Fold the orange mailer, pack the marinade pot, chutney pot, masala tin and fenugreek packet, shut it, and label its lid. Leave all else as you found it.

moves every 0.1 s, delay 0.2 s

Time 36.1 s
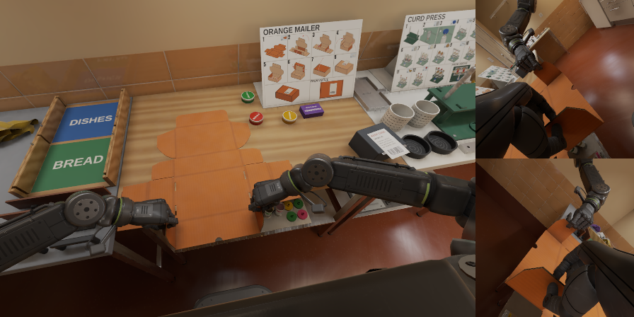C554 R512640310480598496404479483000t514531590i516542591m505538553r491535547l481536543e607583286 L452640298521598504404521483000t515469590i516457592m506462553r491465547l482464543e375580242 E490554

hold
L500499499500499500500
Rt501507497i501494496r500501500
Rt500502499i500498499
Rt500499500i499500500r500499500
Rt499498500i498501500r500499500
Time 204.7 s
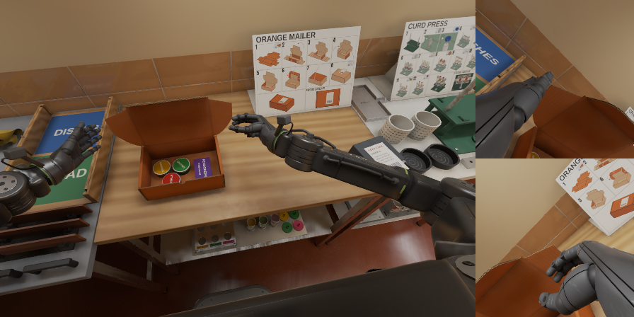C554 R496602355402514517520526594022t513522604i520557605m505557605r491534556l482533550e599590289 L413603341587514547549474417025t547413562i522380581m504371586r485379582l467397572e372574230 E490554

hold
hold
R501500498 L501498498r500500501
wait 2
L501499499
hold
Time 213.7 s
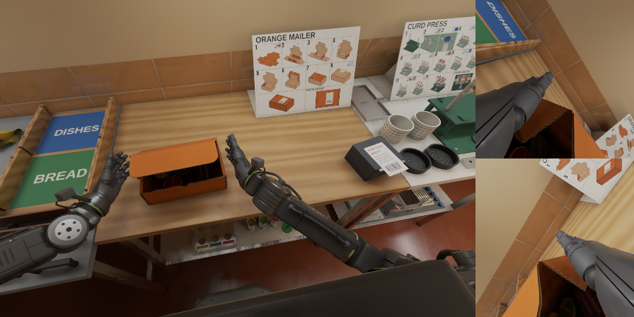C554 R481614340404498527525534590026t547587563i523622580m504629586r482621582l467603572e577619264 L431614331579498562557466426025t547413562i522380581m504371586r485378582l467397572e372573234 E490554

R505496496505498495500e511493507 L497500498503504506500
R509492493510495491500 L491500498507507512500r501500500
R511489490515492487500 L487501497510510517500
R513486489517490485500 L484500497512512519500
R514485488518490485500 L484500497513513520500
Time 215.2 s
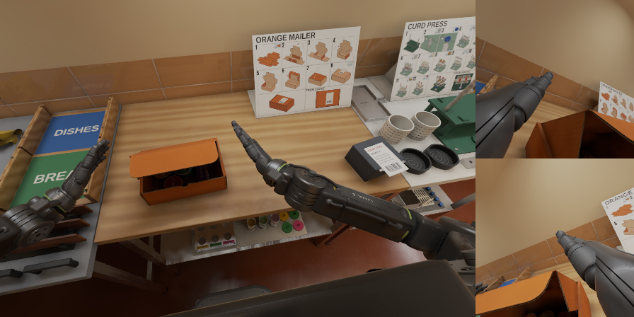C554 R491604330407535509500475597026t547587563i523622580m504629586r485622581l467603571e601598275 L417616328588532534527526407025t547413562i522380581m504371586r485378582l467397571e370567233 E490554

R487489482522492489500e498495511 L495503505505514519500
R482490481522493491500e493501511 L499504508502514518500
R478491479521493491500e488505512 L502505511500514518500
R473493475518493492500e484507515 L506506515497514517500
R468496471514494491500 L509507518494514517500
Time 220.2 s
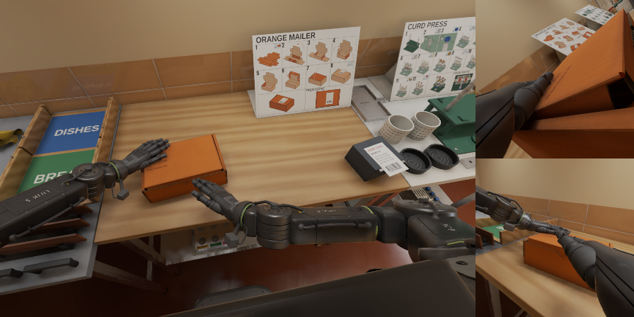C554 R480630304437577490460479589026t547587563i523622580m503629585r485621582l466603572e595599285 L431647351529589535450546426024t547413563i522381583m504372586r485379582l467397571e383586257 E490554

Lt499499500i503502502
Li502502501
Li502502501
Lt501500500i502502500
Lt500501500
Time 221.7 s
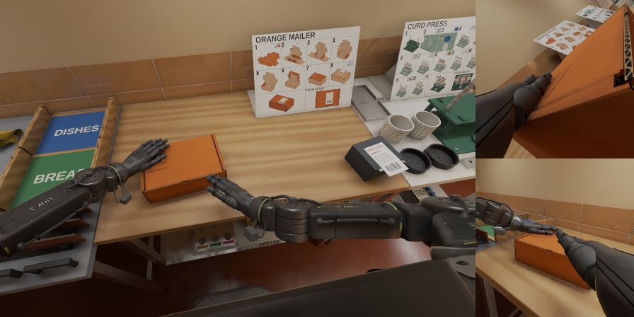C554 R485629305436577490460479589026t547587563i523622580m503629585r485621582l466603572e597597284 L430647351526588540450547428024t544412562i524381581m504371586r486379582l467397571e383587256 E490554

L469473500495502504500t506502501i499502502
L452471497492507506500t499499500i499500500
L439475493490513508500t498499500i500499500
L433479491489516509500i501499499
L430481490488518510500i501498499
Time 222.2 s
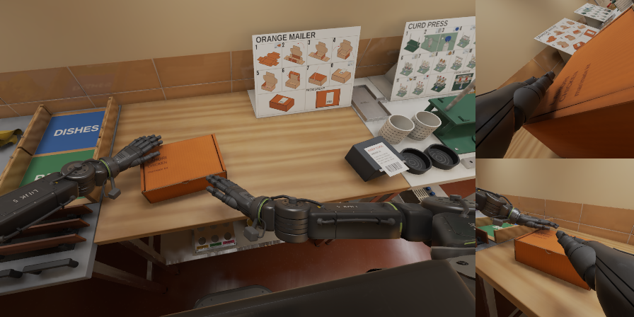C554 R485629305437577490460479589026t547587563i523622580m503629585r485621582l466603572e598596284 L421641351524591534445541427025t548413563i522381583m504371586r485379582l467397571e378576257 E490554

L429482489488519510500
L441484490490516509500
L461488493493511506500i500500499
Li500499498
L493497498
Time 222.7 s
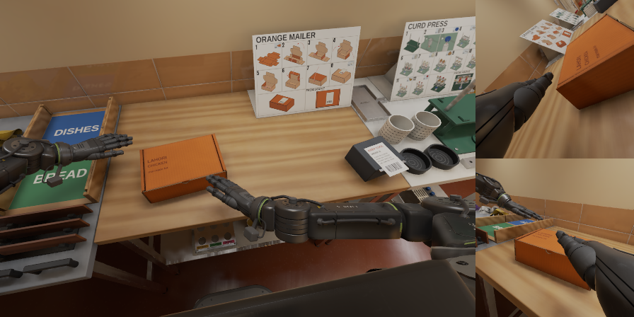C554 R485629305437577490460479589026t547587563i523622580m503629585r485621582l466603572e598596284 L396635347518597516426524437025t546413563i523379581m504371586r485379582l467397571e378569261 E490554

Li500499499
hold
Li500499498
Li500498498 B499496500
B495485501
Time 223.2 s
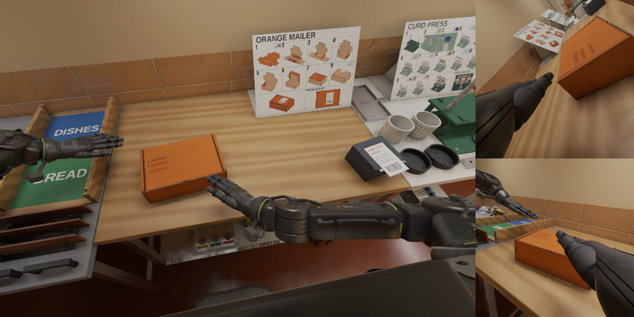C554 R485629305437577490460479589026t547587563i523622580m503629585r485621582l466603572e598596284 L392634347517598513423521439025t546413563i523380582m504371586r485379582l467397571e378568262 E490554

Li500499498 B490470501
Li500499498 B486457502
B483449502
Li500499499 B483448502
Li500498498 B485454501
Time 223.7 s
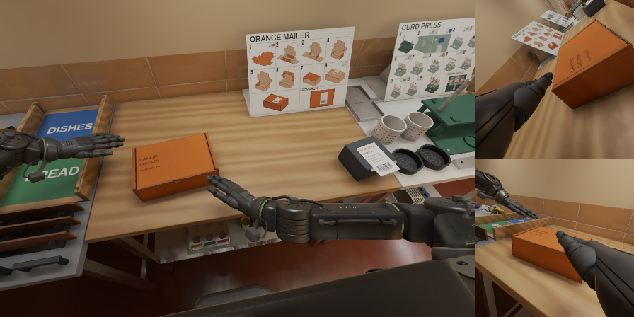C554 R486629305437577490460479589026t547587563i523622580m503629585r485621582l466603572e603596283 L394634347517598513423521439025t546413563i522380583m504371586r485379582l467397571e382568261 E490554

Li500499498 B489466501
Li500498498 B494482501
hold
Li500499498
Li500499498
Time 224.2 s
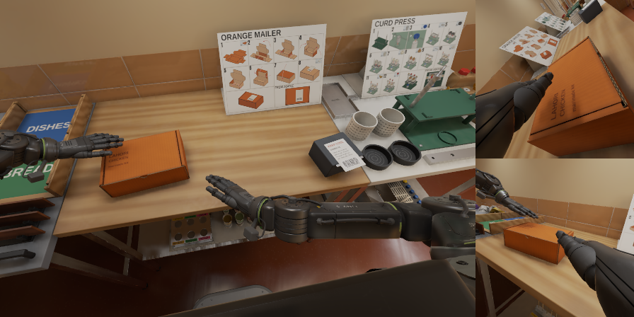C554 R484629305436576490460479589026t547587563i523622580m503629585r485621582l466603572e595597284 L391633347516598513423521439025t546413563i522380582m504371586r485379582l467397571e376568262 E490554

hold
Li500499499
Li500498498
L501499499
Li500498498
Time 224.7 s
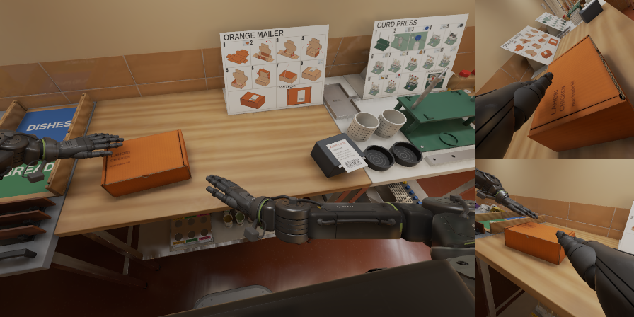C554 R485629305436577490460479589026t547587563i523622580m503629585r485621582l466603572e598596284 L392634347517598513423521439025t546413563i522380582m504371586r485379582l467397571e378568262 E490554

hold
hold
hold
Rt501500500i500498502
Rt512490506i499493508m500497504r500500501
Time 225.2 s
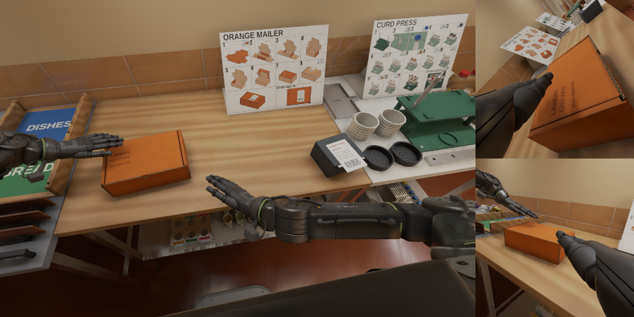C554 R485629305437577490460479589026t547587563i523622580m503629585r485621582l466603572e598596284 L392634347517598513423521439025t546413563i522379581m504371586r485379582l467397571e378568262 E490554

Rt519468520i497487513m500487511r501494506l501499502
Rt507443534i496475519m500475516r502487512l503495506
Rt475427536i496475516m500472514r503475516l507489511
Rt450433521m500475508r503477513l508488510
Rt457459507i499492504r502484507l506493506
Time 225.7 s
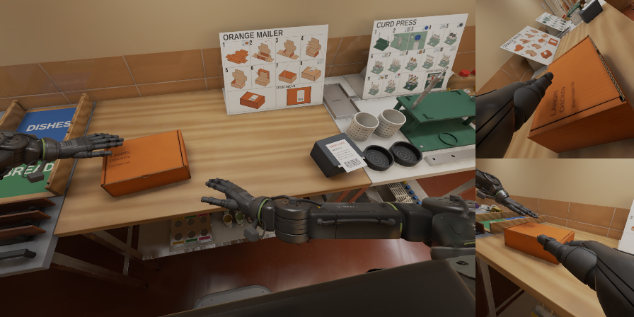C554 R485629305437577490460479589048t563545590i519602598m503609600r487612591l469600576e598596284 L392634347517598513423521439025t546413563i522379581m504371586r485379582l467397571e378568262 E490554

Rt477479498r501492503l503496503
Rt492492498l501498502
Rt497497499l501497502e500503497
Re499512485
Re497523471
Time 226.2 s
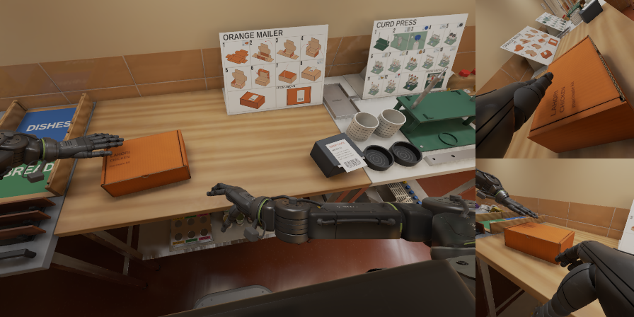C554 R485629305437577490460479589080t514490604i518588604m503590605r489590602l476589585e598597284 L392634347517598513423521439025t546413563i522379581m504371586r485379582l467397571e378568262 E490554

Re494530459
Re490533452
Re485534448
Re480534445
Re474534443
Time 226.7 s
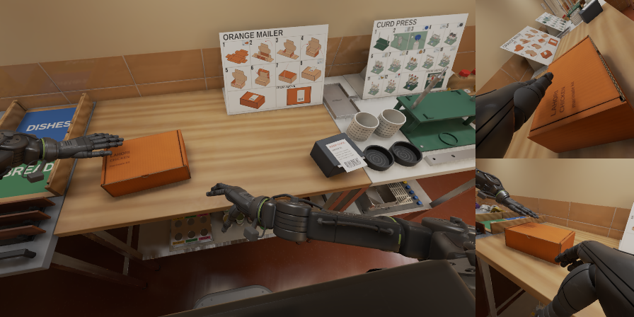C554 R485629305437577489460479589080t513490603i518588605m503590605r489590602l476587586e595607270 L392634347517598513423521439025t546413563i522379581m504371586r485379582l467397571e378568262 E490554

Re467532441
Re460530439
Re452527438
R502501499t500501500i500499500m500499500r500499500e445523438
R517499501502500498500t500506501i500493501m500493500r500493500l500496502e466512453
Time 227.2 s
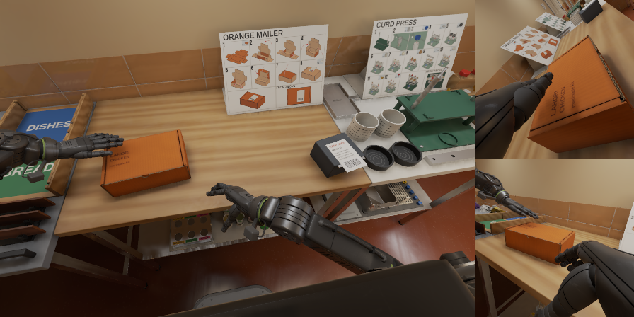C554 R485629305436576489460479589080t513490603i518588605m503590605r489590602l476587586e584619248 L392634347517598513423521439025t546413563i522379581m504371586r485379582l467397571e378568262 E490554

R537498505504499497500t499511501i500489500m500488500r500488500l500492504e503496473
R556496508506497495500t499515500i500492499m500488500r500488500e539481492
R567495510507495494500t500512500i500495498m500488500r500488500l500495503
R571495511508493493500t500511500i500493499m500488500r500488500l501492502
R571495511509491492500t500513500i500488500m500488500r500488500l501488502
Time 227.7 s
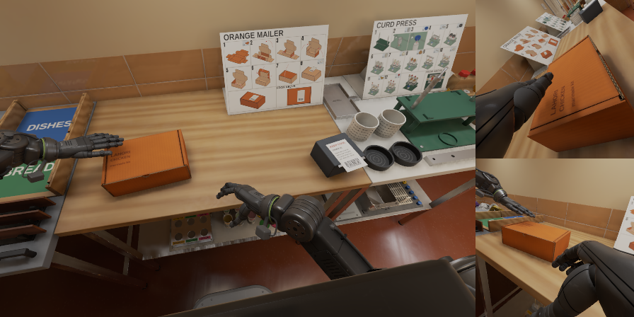C554 R496629307439579491458477588060t512504604i517575605m503577605r489577602l476580590e585617237 L393634347517598513423521439025t546413563i522379581m504371586r485379582l467397571e379568262 E490554

R571495512510490492500t500506500i500487500m500488500r500489500l500489501
R570496513511489492500t500504500i500495500m500495500r500495500l500491499e568427516
R570497514511489493500t500503500i500495500m500496500r500497500l500498499e559423516
R570499516511490494500l500496500e542436506
R570500518511492496500t501500500i501500500m500499500e523459493
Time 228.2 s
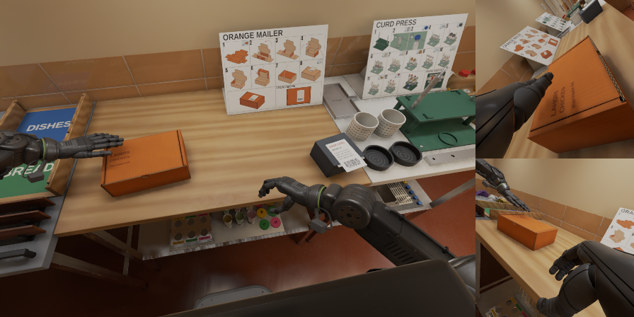C554 R523628311448585495445472579034t513515604i517562605m504561605r489561602l477564592e612593242 L392634347517598513423521439025t546413563i522379581m504371586r485379582l467397571e378568262 E490554

R570501519511493497500t501509498i500496499m500497499r500499500e505487481
R570503519512495499500t500502500i500499500m500499500e492509474
R570504518514497501500t500507499i500496500m500498500e485521474
R569506518516500503500t499498501i500501501m500501501
R568508517517502505500m500501500
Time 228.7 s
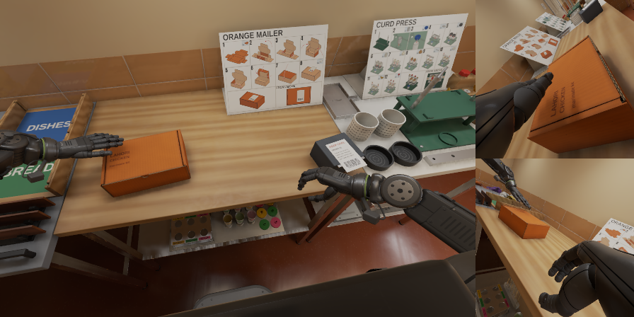C554 R549628319453588502436464568024t513521604i518558605m504558605r489560602l477562592e616586236 L392634347517598513423521439025t546413563i522379581m504371586r485379582l467397571e378568262 E490554

R564510516519504506500i500502500
R560511515521507507500
R551510513521509507500t500499500
R543510510521512508500e470532497
R535509508520513508500
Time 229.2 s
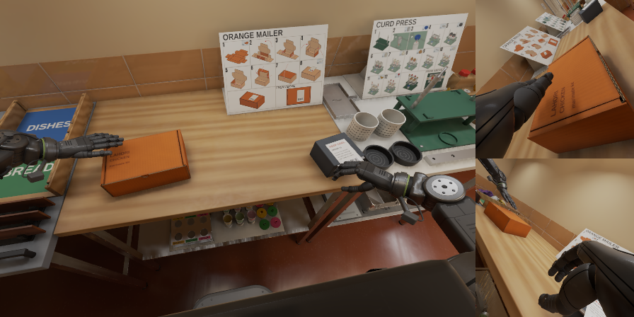C554 R574630327447581525442444559027t512520605i518559605m504559605r489560602l477561592e606599231 L392634347517598513423521439025t546413563i522379581m504371586r485379582l467397571e378568262 E490554

R529509506519515509500
R526508506519515509500
R524508505519515509500
R524508506519515509500
R523508506518516509500
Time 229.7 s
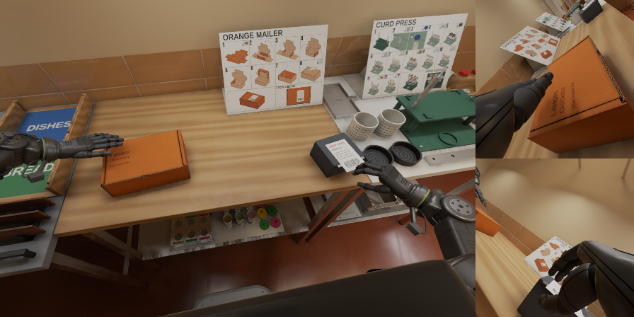C554 R588633331446565554459424551027t512519605i518559605m504559605r489560602l477561592e594610231 L392634347517598513423521439025t546413563i522379581m504371586r485379582l467397571e378568262 E490554

R518506505514513507500
R511504502509508504500
hold
hold
hold
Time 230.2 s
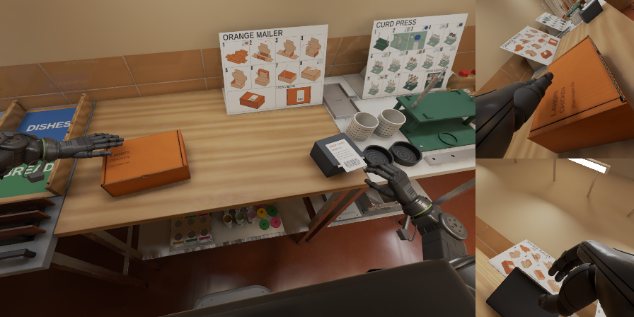C554 R595635334452548573474412540027t512519605i518559605m504559605r489560602l477561592e586616234 L392634347517598513423521439025t546413563i522379581m504371586r485379582l467397571e378568262 E490554

hold
R497500506
R493501512
R490501517
R488501518
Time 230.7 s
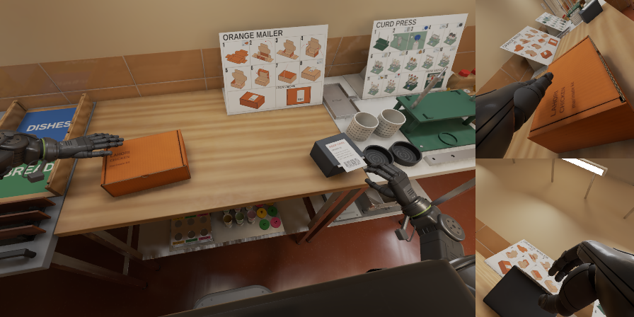C554 R595635335452547574474412539027t512519605i518559605m504559605r489560602l477561592e585616236 L392634347517598513423521439025t546413563i522379581m504371586r485379582l467397571e378568262 E490554

R488501519e499502513
R489501518
R492501513
hold
R498500503
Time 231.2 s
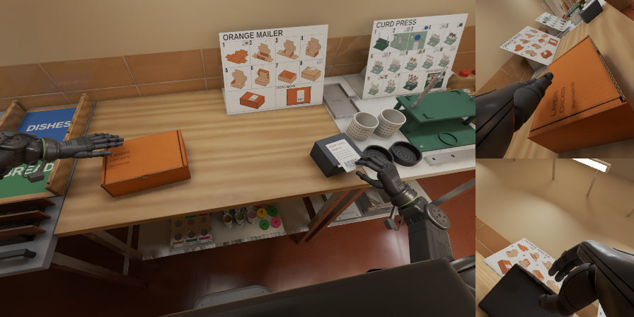C554 R590636342452547574474412539027t512519605i518559605m504559605r489560602l477561592e585617240 L392634347517598513423521439025t546413563i522379581m504371586r485379582l467397571e378568262 E490554

Rt500503500i500497500m500498500r500497500l500498500
Rt500506500i500495500m500495500r500495500l500496500
Ri500495500r500495500l500495500
Rt500505500i500495500m500495500r500494500l500495500
Rt500505500i500495500m500495500r500494500l500495500
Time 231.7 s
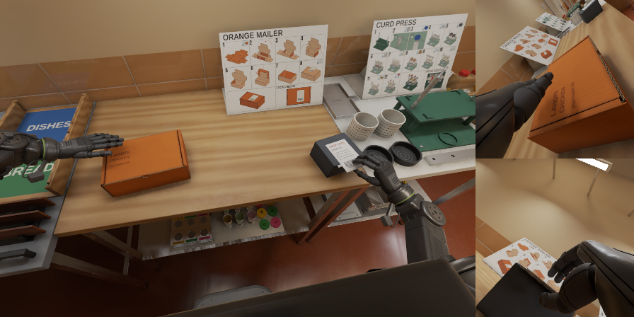C554 R590636343452547574474412539018t513524605i518555605m504555605r489555602l477558592e585618241 L392634347517598513423521439025t546413563i522379581m504371586r485379582l467397571e378568262 E490554

Rt500505500i500495500m500495500r500494500l500494500
Rt500505500i500495500m500495500r500494500l500494500
Rt500505500i500495500m500495500r500494500l500494500
Rt500505500i500494500m500495500r500494500l500494500
Rt500505500i500494500m500495500l500495500
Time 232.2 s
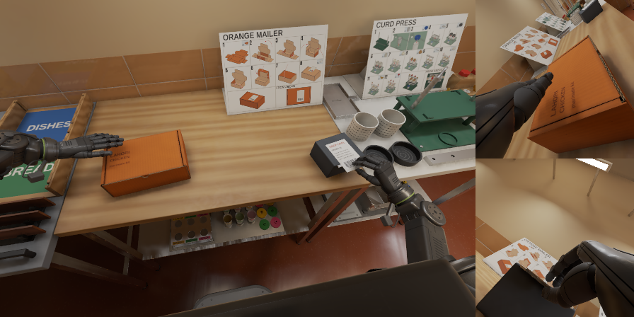C554 R590636343452547574474412539004t513531605i518548606m504547605r489546603l477549592e585618241 L392634347517598513423521439025t546413563i522379581m504371586r485379582l467397571e378568262 E490554

Rt500504499i500497499m500499500r500496499l500495500
Rt501512495i499494497m500498498
Rt502520491i499491495m500496497r501496498
Rt502520491i499489495m500495497
Ri499488495m500494497r501495498
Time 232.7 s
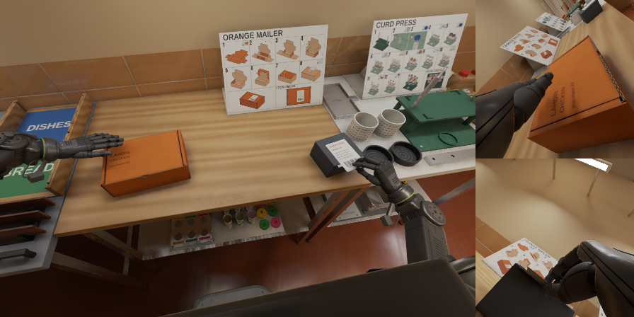C554 R590636343452547574474412539000t513535604i517545605m503545605r489543603l476542592e585618241 L392634347517598513423521439025t546413563i522379581m504371586r485379582l467397571e378568262 E490554

hold
hold
R503498493
R505495488
R507490483
R508483478
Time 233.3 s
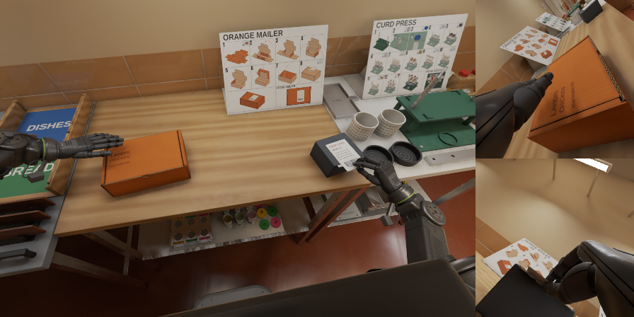C554 R590635343452547574474412539000t512536604i517545605m503545605r489543603l476542592e585618240 L392634347517598513423521439025t546413563i522379581m504371586r485379582l467397571e378568262 E490554

R504473478
R497464484
R486454491t502516493e506491476
R480449496e508490478
R482458498e507492484
